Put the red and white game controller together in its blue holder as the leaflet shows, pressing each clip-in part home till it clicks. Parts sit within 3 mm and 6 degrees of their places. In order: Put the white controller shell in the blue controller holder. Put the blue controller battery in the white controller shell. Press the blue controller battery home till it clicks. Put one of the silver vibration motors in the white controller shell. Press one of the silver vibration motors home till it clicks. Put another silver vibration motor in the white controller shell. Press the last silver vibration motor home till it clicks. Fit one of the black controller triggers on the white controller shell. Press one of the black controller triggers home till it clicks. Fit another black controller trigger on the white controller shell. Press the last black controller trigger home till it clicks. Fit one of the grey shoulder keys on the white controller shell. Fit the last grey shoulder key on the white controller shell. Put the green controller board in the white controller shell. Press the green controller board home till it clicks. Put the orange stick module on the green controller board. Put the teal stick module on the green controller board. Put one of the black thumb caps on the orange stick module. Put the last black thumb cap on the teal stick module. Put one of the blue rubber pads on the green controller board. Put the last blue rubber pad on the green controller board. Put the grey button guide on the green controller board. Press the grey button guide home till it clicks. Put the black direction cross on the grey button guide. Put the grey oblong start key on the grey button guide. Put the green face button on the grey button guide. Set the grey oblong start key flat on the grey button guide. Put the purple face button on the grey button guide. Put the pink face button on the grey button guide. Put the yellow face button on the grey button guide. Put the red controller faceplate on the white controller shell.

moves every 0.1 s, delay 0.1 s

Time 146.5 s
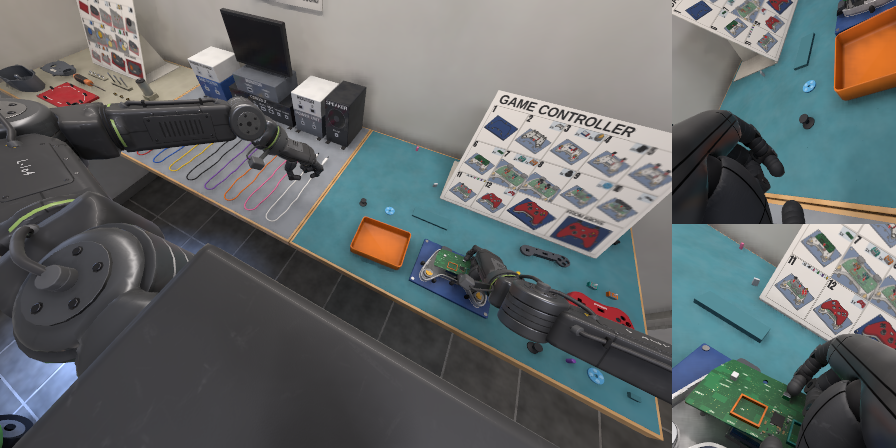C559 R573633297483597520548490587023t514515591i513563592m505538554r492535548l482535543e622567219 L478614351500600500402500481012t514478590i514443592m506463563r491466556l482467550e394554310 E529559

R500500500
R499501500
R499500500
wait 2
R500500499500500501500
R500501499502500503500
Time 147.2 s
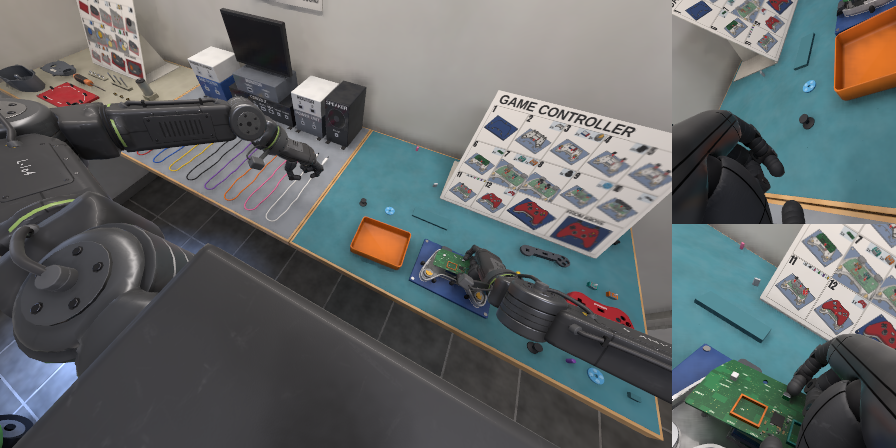C559 R573633297483597520548490587023t514515591i513563592m505538554r492535548l482535543e622568219 L478614351500600500402500481012t514478590i514443592m506463563r491466556l482467550e394554310 E529559

R500501498504499505500
R500502498505499507500
R500502497505499508500
R500504498
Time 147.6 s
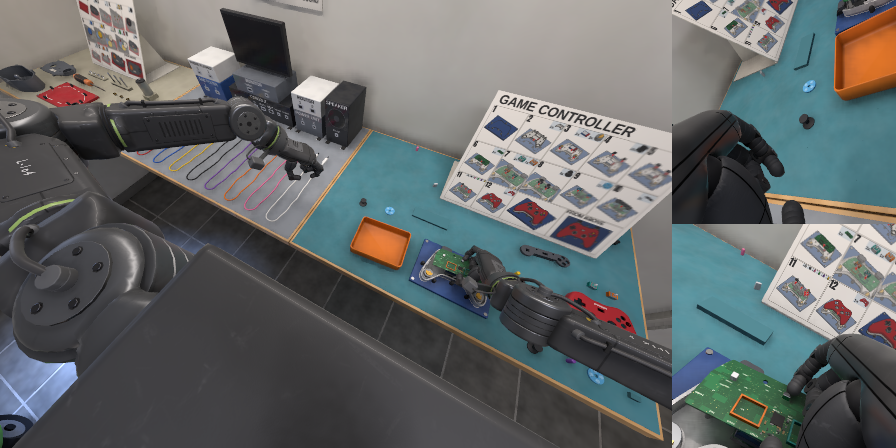C559 R573634297477594524548490587023t514515591i513563592m505538554r492535548l482535543e622568215 L478614351500600500402500481012t514478590i514443592m506463563r491466556l482467550e394554310 E529559

R500505498
R500506499e500501501
R500507499e500501503
R500506499
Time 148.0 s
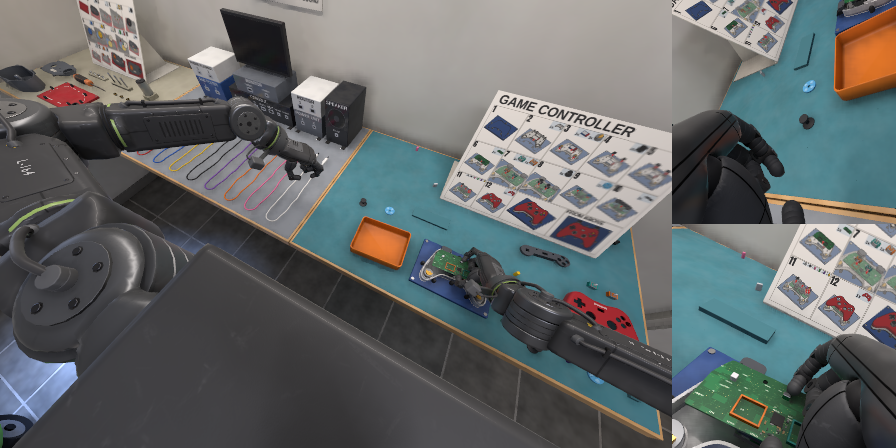C559 R573636297474593525548490587023t514515591i513563592m505538554r492535548l482535543e622569215 L478614352500600500402500481012t514478590i514443592m506463563r491466556l482467550e394554310 E529559

R501504500
R501502500
R501502500
R500502500
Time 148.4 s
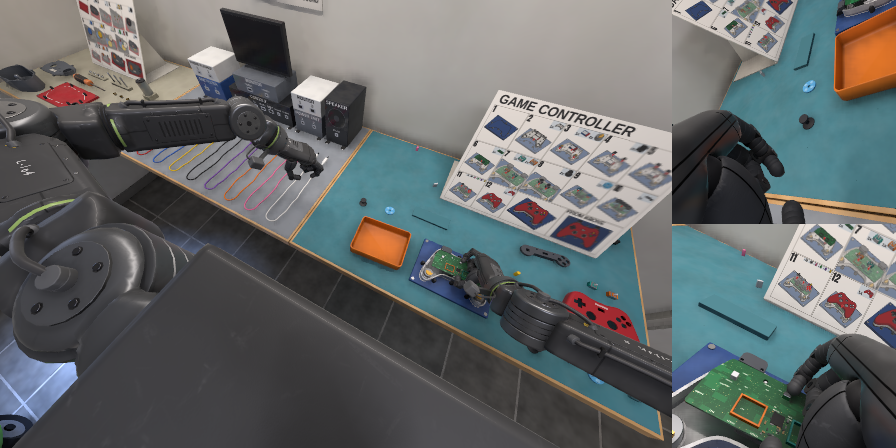C559 R573637297474593525548490587023t514514591i514563591m505538554r492535548l482535543e622569215 L478614352500600500402500481012t514478590i514443592m506463563r491466556l482467550e394554310 E529559

R500503500
R499503499
R499504499
R499505499
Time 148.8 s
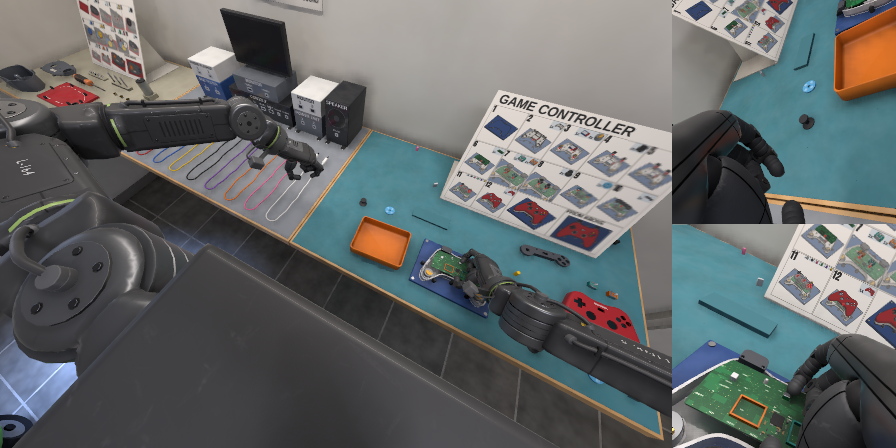C559 R573638297474593525548490587023t514514591i514563591m505538554r492535548l482535543e621570215 L478614352500600500402500481012t514478590i514443592m506463563r491466556l482467550e394554310 E529559

R500505499
R500499499
hold
hold
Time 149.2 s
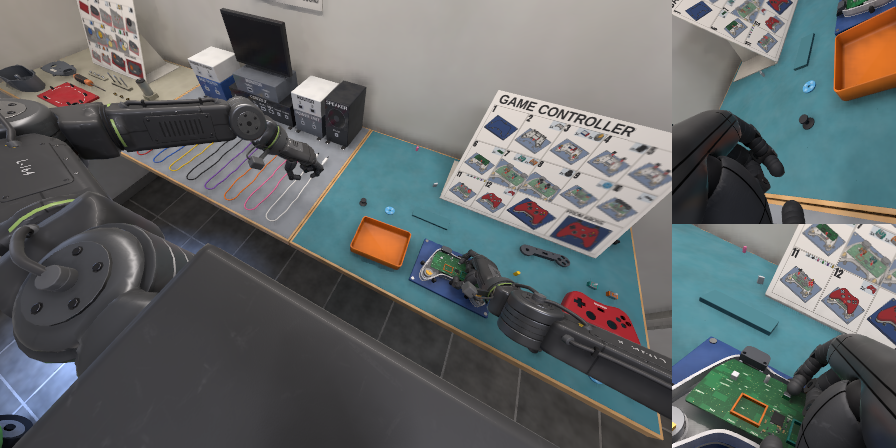C559 R573638297474593525548490587023t514515591i513563592m505538554r492535548l482535543e621570215 L478614352500600500402500481012t514478590i514443592m506463563r491466556l482467550e394554310 E529559

hold
hold
hold
Rt499504499
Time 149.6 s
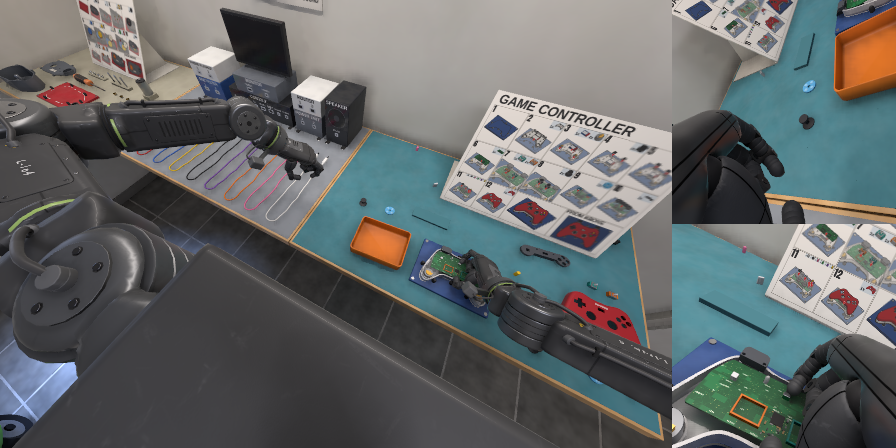C559 R573638297474593525548490587023t514515591i513563592m505538554r492535548l482535543e621570215 L478614352500600500402500481012t514478590i514443592m506463563r491466556l482467550e394554310 E529559

Rt499502499i500498499
Rt500499500i500501500
hold
Rt500498500i500502500
Rt498497500i499505500m500500502r500500502l500500501
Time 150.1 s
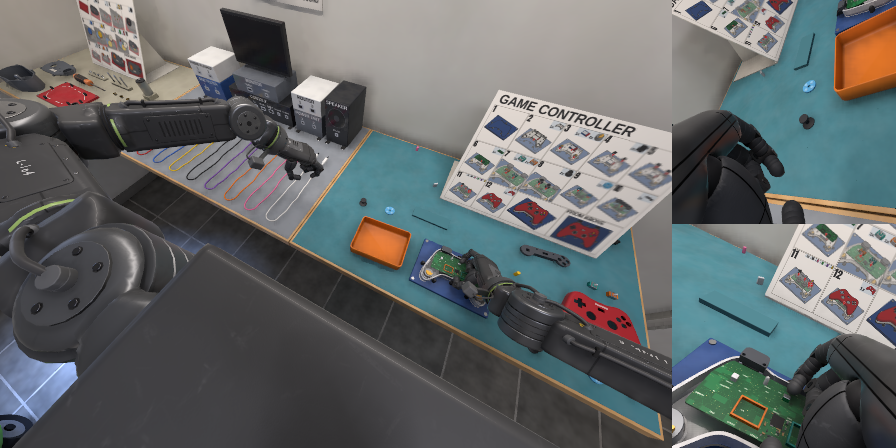C559 R573638297474593525548490587024t514513591i513564592m505538554r492535548l482535543e621570215 L478614352500600500402500481012t514478590i514443592m506463563r491466556l482467550e394554310 E529559

Rm500499504l501498502
Rt500498500m500499506r500499505l501498503
hold
Rt500499500r500499503
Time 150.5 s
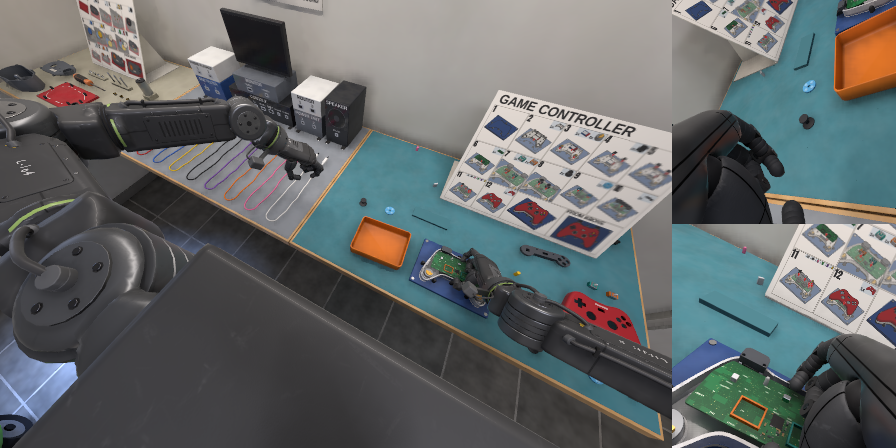C559 R573638297474593525548490587029t513511591i513568592m505536560r492534553l482533546e621570215 L478614352500600500402500481012t514478590i514443592m506463563r491466556l482467550e394554310 E529559

R500499499l500500501
R499498499t500500499l500500501
Rl500500501
R499498498498500498500t501500500i500499500m500500501r500500501l500500501
R498498496495500495500l500500501
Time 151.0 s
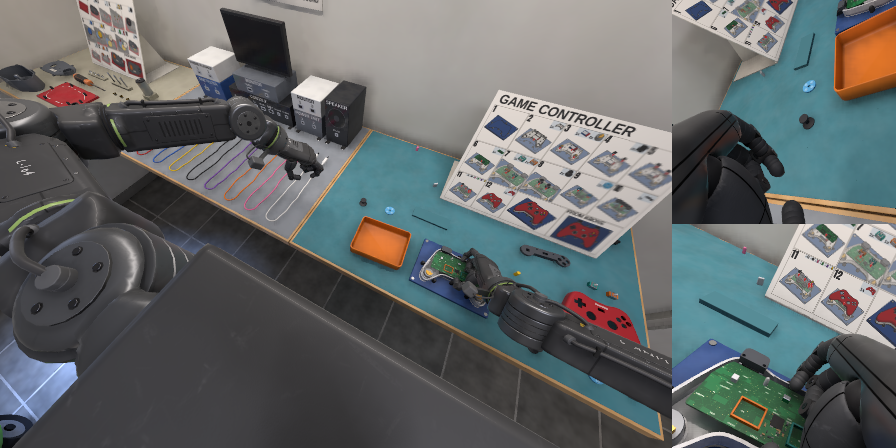C559 R573638297474593525548490587028t513511590i513568592m505536561r492534554l482533547e621570215 L478614352500600500402500481012t514478590i514443592m506463563r491466556l482467550e394554310 E529559

R497498494492500492500m500500501r500500501l500500501
R496499493490500490500m500500501r500500501l500500502
R496499493490500489500t499500500
R495499493489500489500
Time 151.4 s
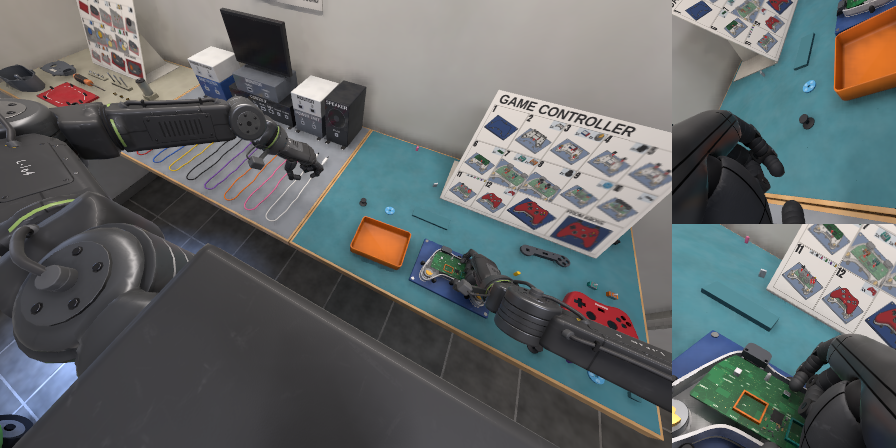C559 R572638296482597517547493588028t514511591i513567592m505536562r492534555l482533549e621569220 L478614352500600500402500481012t514478590i514443592m506463563r491466556l482467550e394554310 E529559

R495499493489500489500
R495499493489500489500
R496500493491500490500e496497523
R497502495493500493500
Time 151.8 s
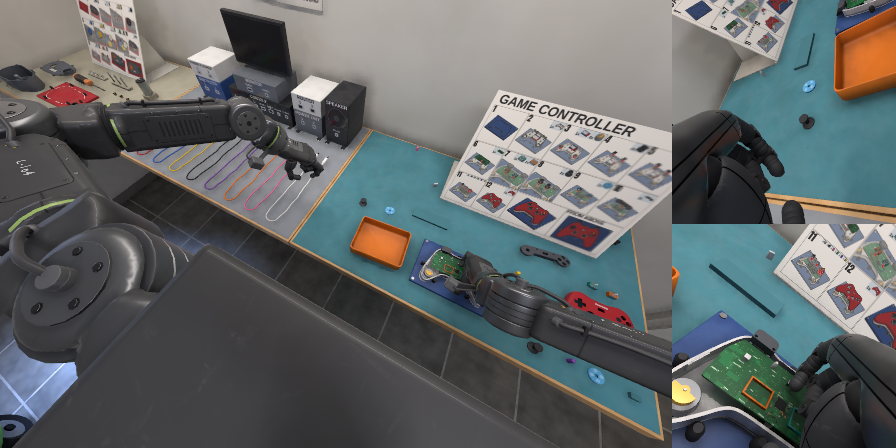C559 R571638293495600505547498588028t513511591i513567592m505536562r492534555l482533550e620569228 L478614351500600500402500481012t514478590i514443592m506463563r491466556l482467550e394554310 E529559

R498504497
R500507498498500498500
R500507498
R500508498
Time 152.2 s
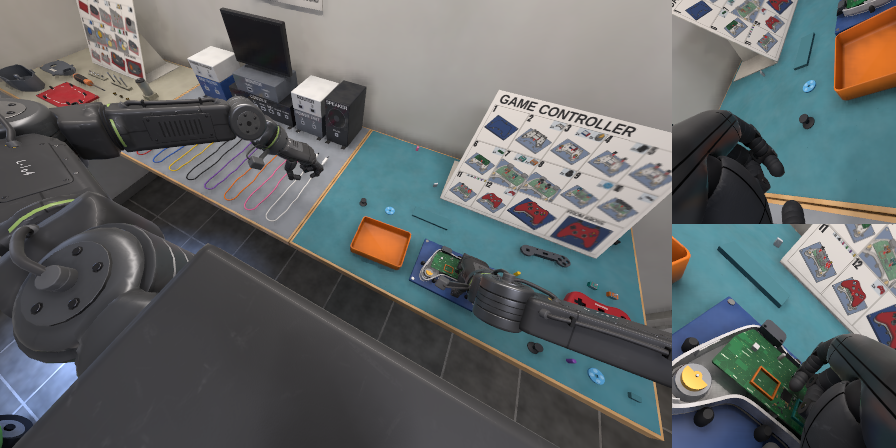C559 R571639292500600500547500588028t513511591i513567591m505536562r492534555l482533550e619569231 L478614351500600500402500481012t514478590i514443592m506463563r491466556l482467550e394554310 E529559

R500507498
Ri500501501
hold
hold
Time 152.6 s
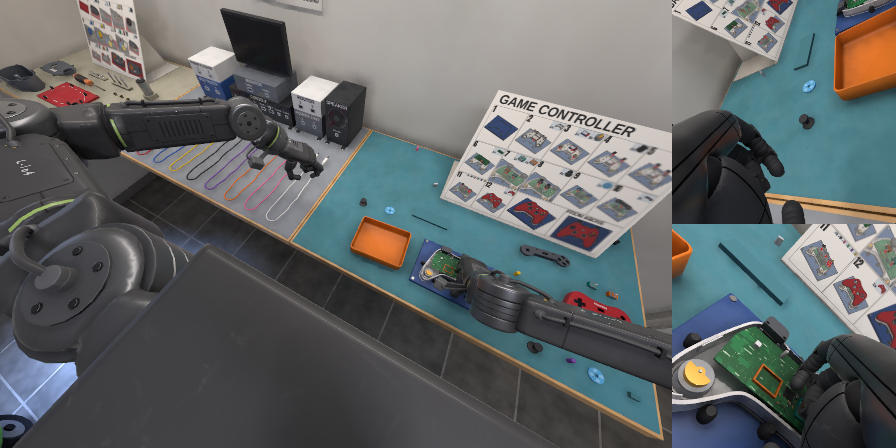C559 R571640293500600501547499588028t513511591i513567589m505536562r492534555l482533550e619570231 L478614352500600500402500481012t514478590i514443592m506463563r491466556l482467550e394554310 E529559

R500501499i499501503
R501497498
R508490498
R519484497i499501503
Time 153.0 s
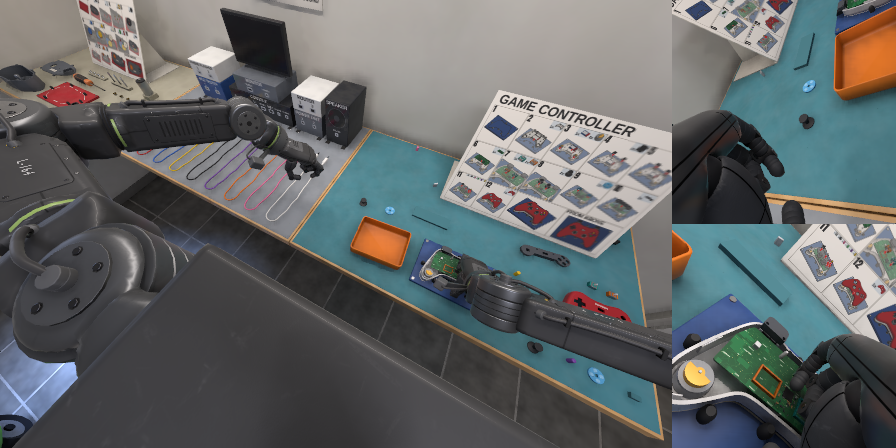C559 R572639292500600501547499588029t513511591i513568592m505536562r492534555l482533550e619569230 L478614352500600500402500481012t514478590i514443592m506463563r491466556l482467550e394554310 E529559

R540482495i500500501
R559484493i500499499e511474451
R574489491501501499500e509476442
R583493491e504481443
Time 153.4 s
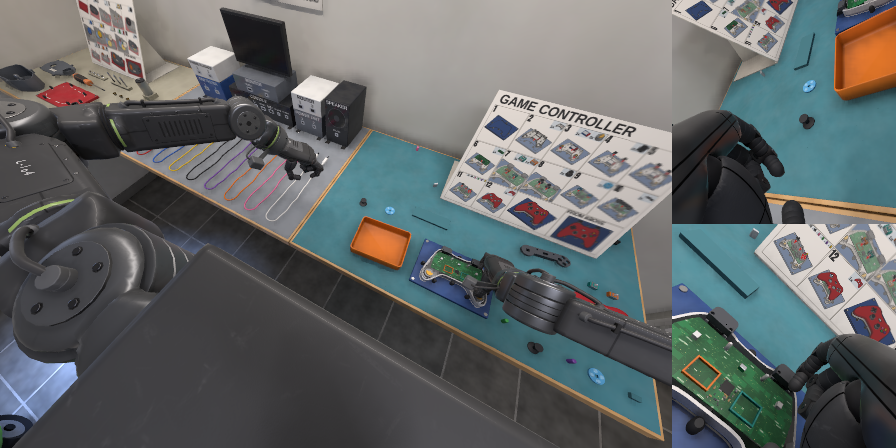C559 R588634291500600500547500588028t513511591i513568592m505536562r492534555l482533550e623562216 L478614351500600500402500481012t514478590i514443592m506463563r491466556l482467550e394554310 E529559

R587495491502501499500e500486448
R589496490e498487456
R589496490502501499500
R589496490502501499500
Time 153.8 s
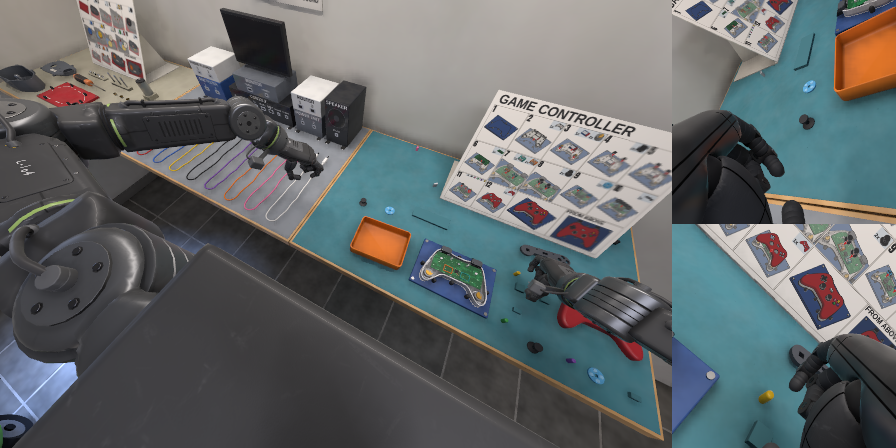C559 R616633288501600501548498588028t513511591i513567592m505536562r492534555l482533550e622557200 L478614352500600500402500481012t514478590i514443592m506463563r491466556l482467550e394554310 E529559

R589496490
R588496490502501499500
R583497491502501498500
R575498492e503495513
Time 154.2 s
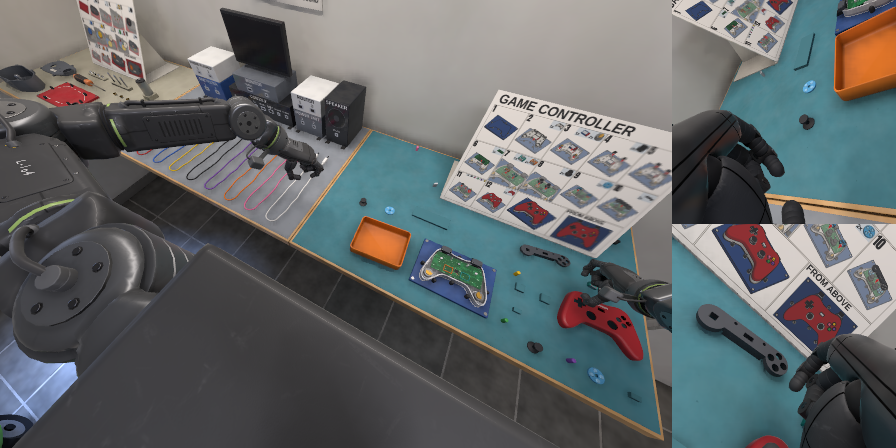C559 R645632286501600503548497588028t513511591i513567592m505536562r492534555l482533550e622556197 L478614352500600500402500481012t514478590i514443592m506463563r491466556l482467550e394554310 E529559

R563500493
R551502495501501498500
R535506496
R521508498
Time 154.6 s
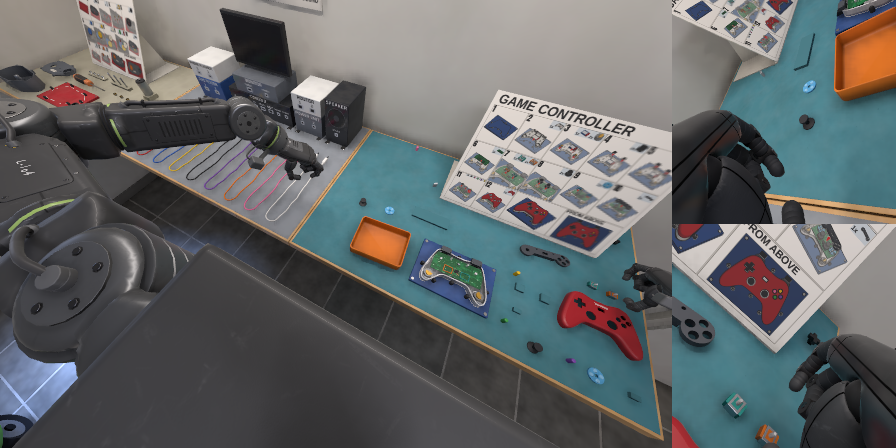C559 R664633284502600504549495587028t513511591i513567592m505536562r492534555l482533550e623555202 L478614351500600500402500481012t514478590i514443592m506463563r491466556l482467550e394554310 E529559

hold
hold
hold
hold
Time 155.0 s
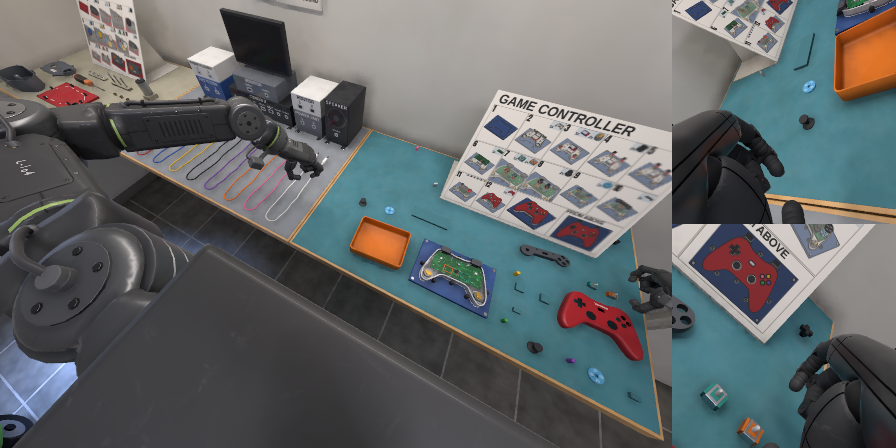C559 R666635284503600504549495587028t513511591i513567592m505536562r492534555l482533550e623556204 L478614351500600500402500481012t514478590i514443592m506463563r491466556l482467550e394554310 E529559

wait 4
R498499499
hold
hold
hold
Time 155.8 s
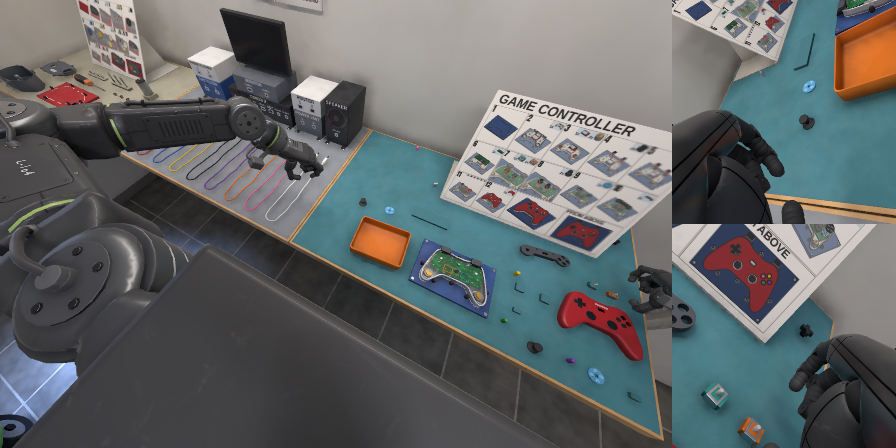C559 R666635284503600504549495587028t513511591i513567592m505536562r492534555l482533550e623556204 L478614351500600500402500481012t514478590i514443592m506463563r491466556l482467550e394554310 E529559

hold
Rt501499503i500503504
Rt502493509i499509510
Rt501486513i500516512
Rt498482509i500515508
Rt500486504i501511502
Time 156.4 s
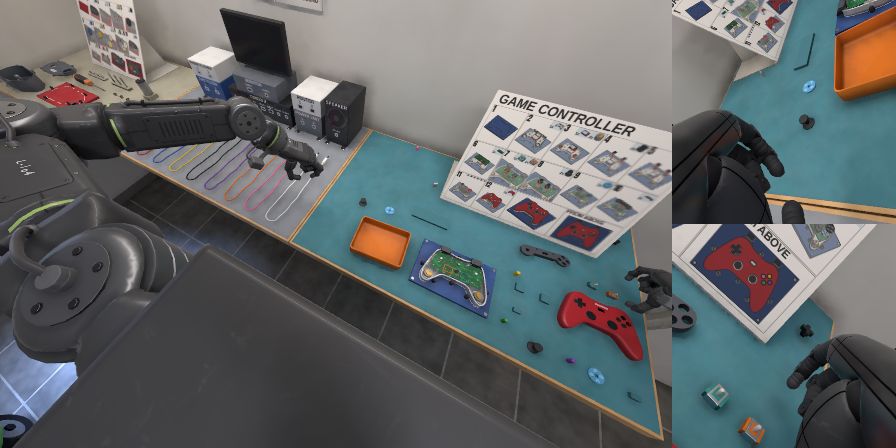C559 R666635284503600504549495587050t514497603i512585604m505536562r492534555l482533550e623556204 L478614351500600500402500481012t514478590i514443592m506463563r491466556l482467550e394554310 E529559

Rt499492500
hold
hold
Rt500502501i500497501
Rt500508501i500492501
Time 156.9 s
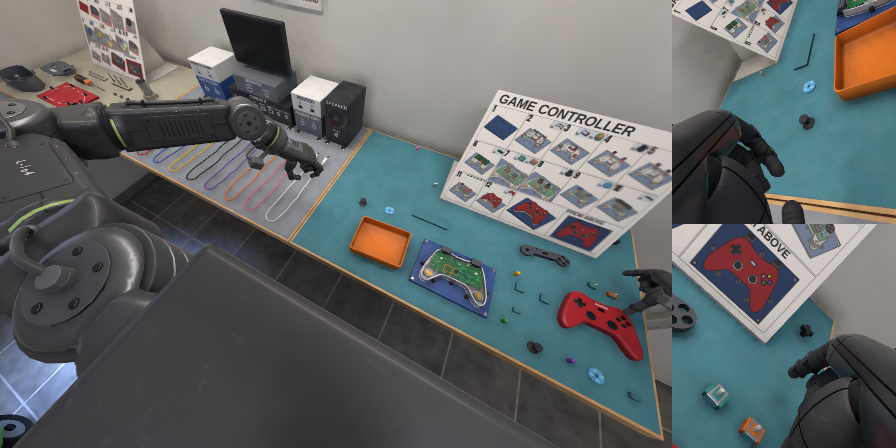C559 R666635284503600504549495587060t513490603i513589604m505536562r492534555l482533550e623556204 L478614351500600500402500481012t514478590i514443592m506463563r491466556l482467550e394554310 E529559

Rt500512501i500489501
Rt500511501i500489501
Ri500487500
Rt500504499i500488500
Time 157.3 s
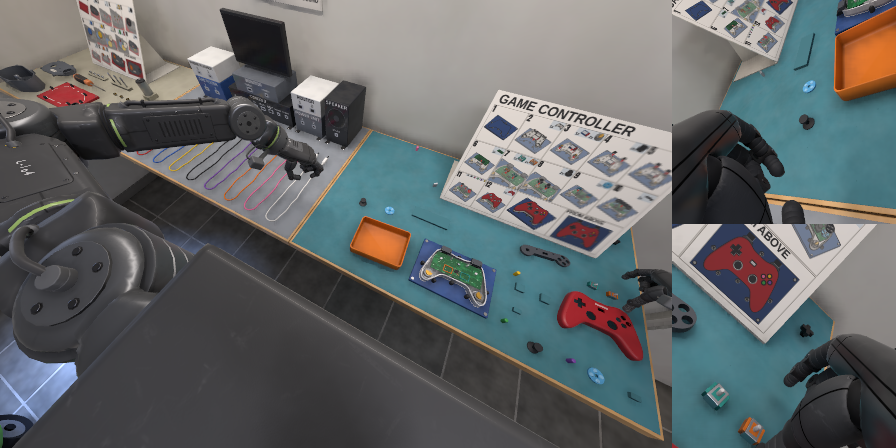C559 R666635284503600504549495587042t513502606i513576606m505536562r492534555l482533550e623556204 L478614351500600500402500481012t514478590i514443592m506463563r491466556l482467550e394554310 E529559

Rt500503498i500489500
Rt500507499i500489500
Rt500510500i500489500
Rt500511500i500494500
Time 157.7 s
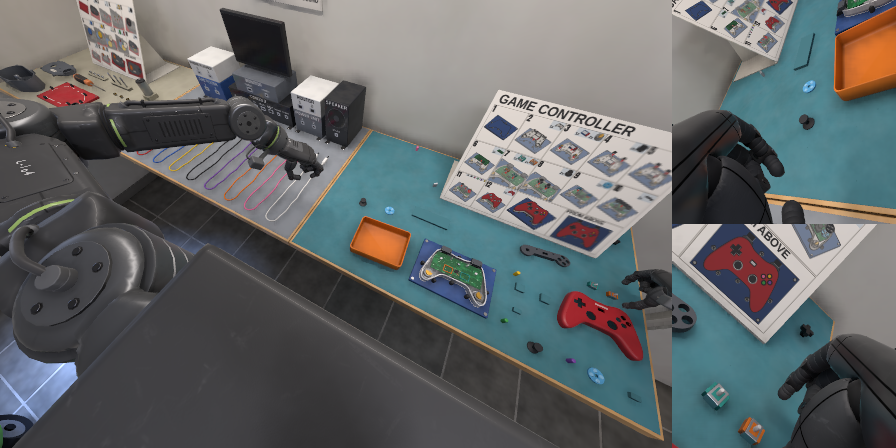C559 R666635284503600504549495587028t513508604i513561606m505536562r492534555l482533550e623556204 L478614351500600500402500481012t514478590i514443592m506463563r491466556l482467550e394554310 E529559

Rt500511500i500496500
Rt500510500
Rt500502500i500494499m500500499
Rt500501500i500499500m500500501
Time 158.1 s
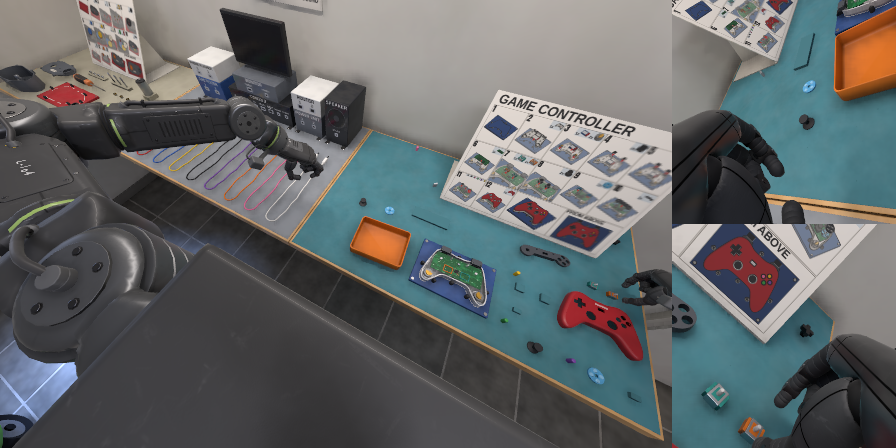C559 R666635284503600504549495587012t513521605i513555605m505536562r492534555l482533550e623556204 L478614351500600500402500481012t514478590i514443592m506463563r491466556l482467550e394554310 E529559

Rt500501500i500499500m500500501
R499502499501502500500t500503500i500502500m500500501
R499507499501504500500
R499513499500504500500
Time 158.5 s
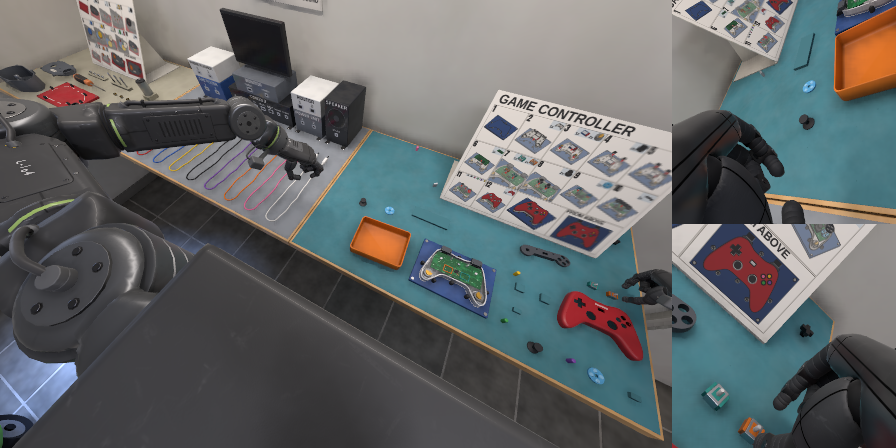C559 R666635284503600505550495586011t513522605i513555605m505536563r492534555l482533550e623556204 L478614352500600500402500481012t514478590i514443592m506463563r491466556l482467550e394554310 E529559

R499517499500503500500
R500516499
R500512499
hold
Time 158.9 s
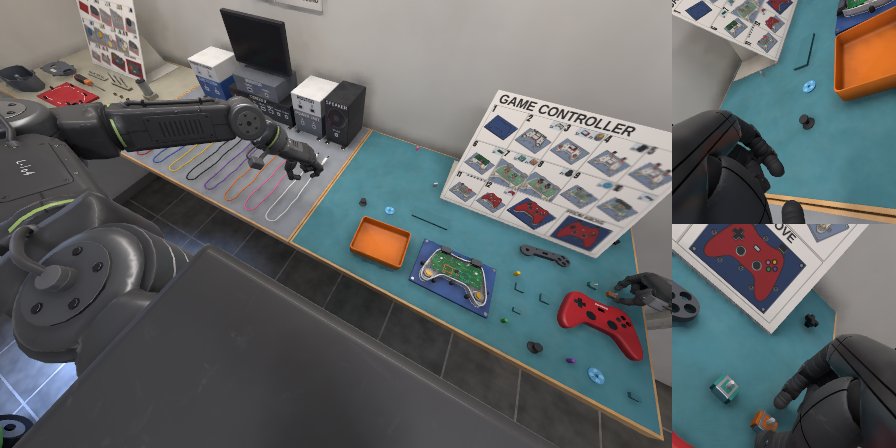C559 R666640284503600505553495585011t513523605i513555605m505536563r492534555l482533550e623558206 L478614351500600500402500481012t514478590i514443592m506463563r491466556l482467550e394554310 E529559

hold
hold
hold
Rt500506500i500496500
hold
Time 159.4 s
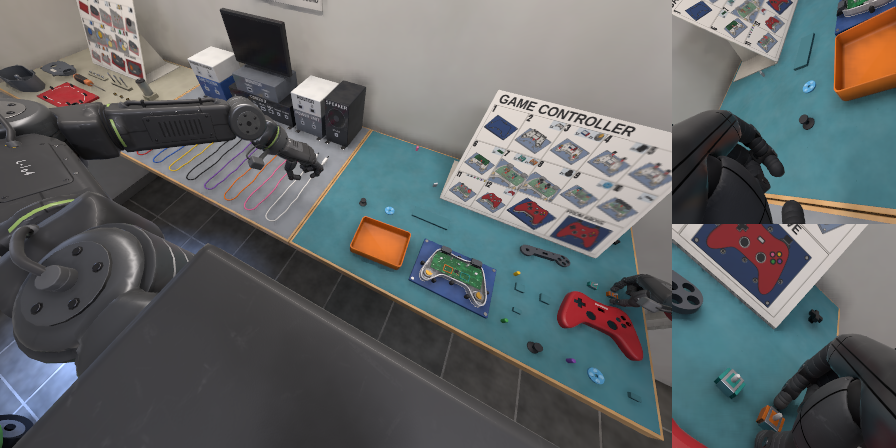C559 R666641283503600505553495585010t513523605i513555605m505536563r492534555l482533550e623558207 L478614351500600500402500481012t514478590i514443592m506463563r491466556l482467550e394554310 E529559

R499500500t500506500i500496500
Rt499505500i500495500
Rt500503499i500498499m500500499
R499500499t501507497i501493497m500500498r500500499l500500499
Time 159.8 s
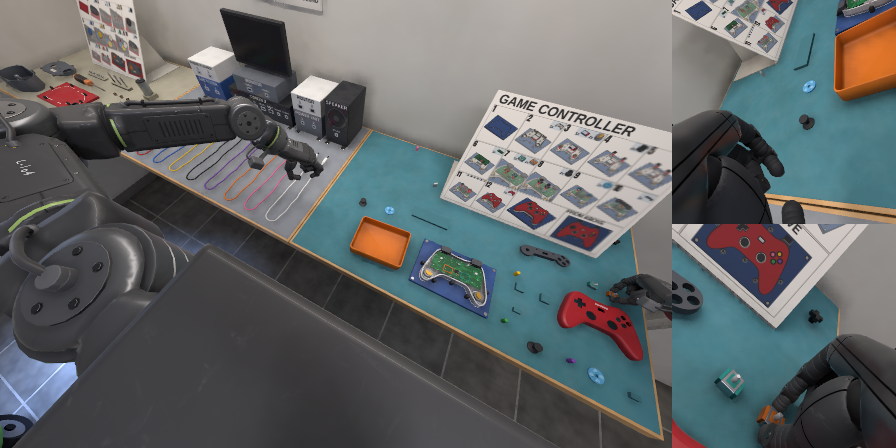C559 R666642284503600505553495585003t513528605i513552606m505536563r492534555l482533550e623558207 L478614352500600500402500481012t514478590i514443592m506463563r491466556l482467550e394554310 E529559

Rt501509497i501491497m500500497r500500497l501500498
R499500499t501509497i501492498
Rm500500497l501500498
Rm500500497r500500498l500500498
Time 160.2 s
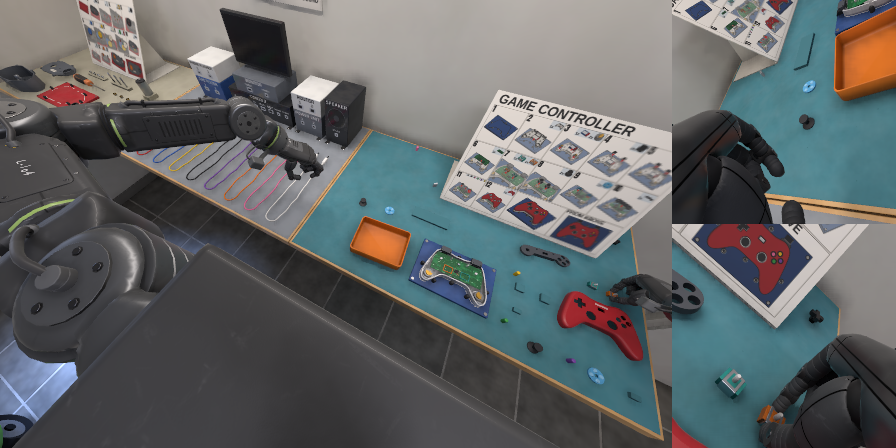C559 R666642284503600505553495585002t513529604i513551605m505537560r492534553l483533548e623559207 L478614351500600500402500481012t514478590i514443592m506463563r491466556l482467550e394554310 E529559

Rr500500498
Rm500500497r500500498l500500498
R499498499
R499495499m500500497r500500498l500501498
R497488500
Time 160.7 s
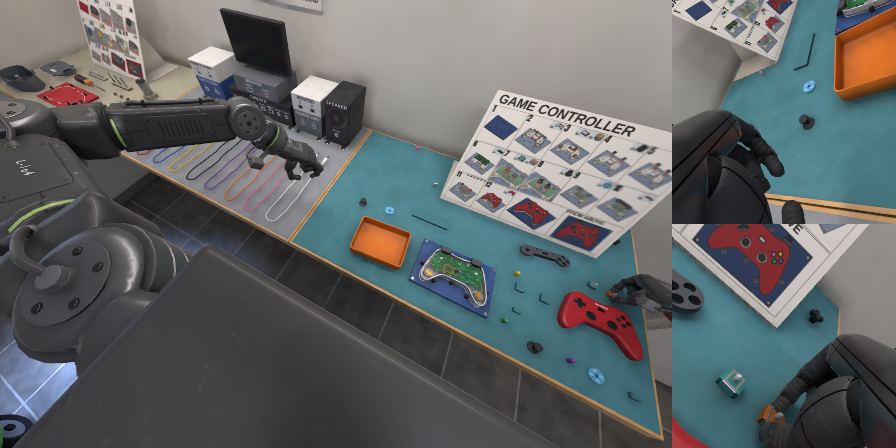C559 R666641283503600505553495585002t513529604i513551605m505537556r492534550l482533545e623558206 L478614351500600500402500481012t514478590i514443592m506463563r491466556l482467550e394554310 E529559

R492479501
R478475503500499500500m500501498r500501498l500501499
R459477505
R441482508
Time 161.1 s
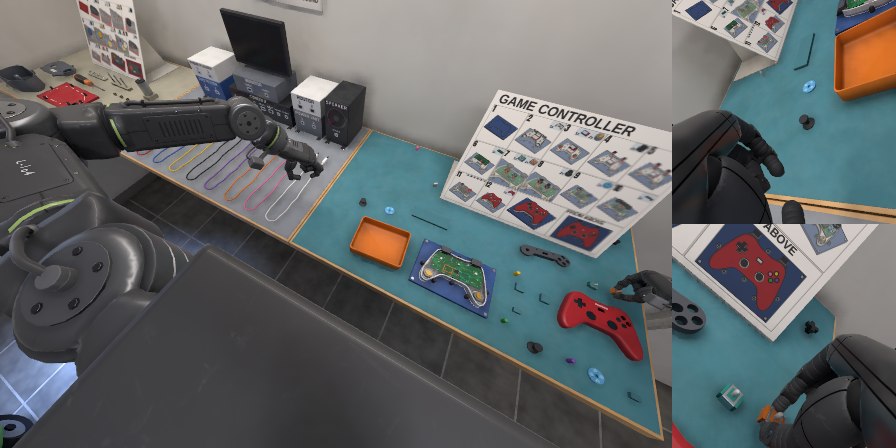C559 R660635284503600504552495585003t513529604i513551605m505538553r492534548l482534544e622556201 L478614351500600500402500481012t514478590i514443592m506463563r491466556l482467550e394554310 E529559

R428488510
R421492512i502491497r499501499l500501499
R417495513501499500500
R416496513
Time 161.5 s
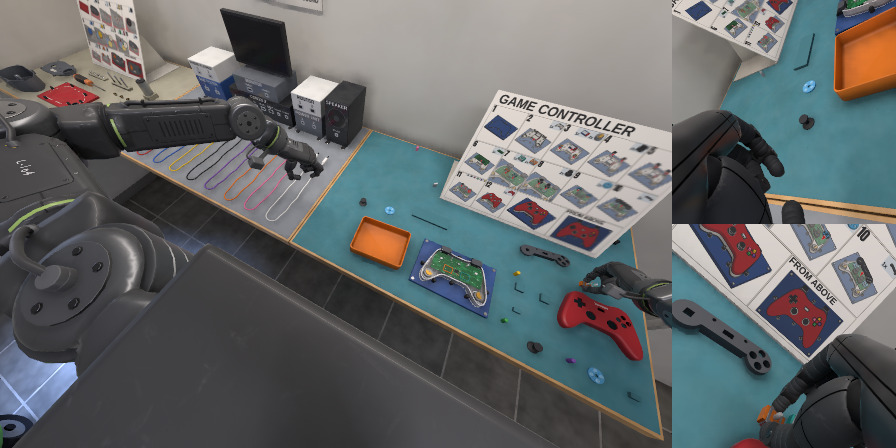C559 R636632288503600504552495585003t513529604i514551605m505538553r491535547l482535543e622557198 L478614352500600500402500481012t514478590i514443592m506463563r491466556l482467550e394554310 E529559

R416496512501498501500
R416496512e503505527
R416496512e503507536
R416497512e501510547
